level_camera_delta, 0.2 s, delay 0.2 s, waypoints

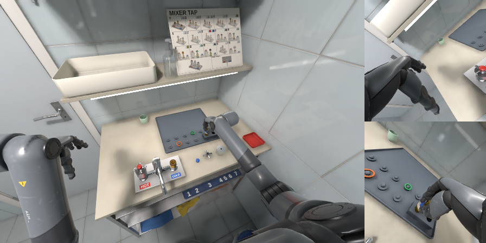R 159 609 575, -4 100 7, -40 -8 91, 7, tips 17 34 123, 24 58 124, 6 58 125, -13 42 57. L -367 409 249, 0 100 0, 26 0 -96, 96, tips 17 13 122, 29 -106 123, 6 -107 125, -18 -107 121. Base. Camera 681, 0 68 73, 100 0 0

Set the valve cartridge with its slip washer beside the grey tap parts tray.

R500504499500500500493t505535483i499482492m500481490r500500500 L500500500500500500500 B500500500
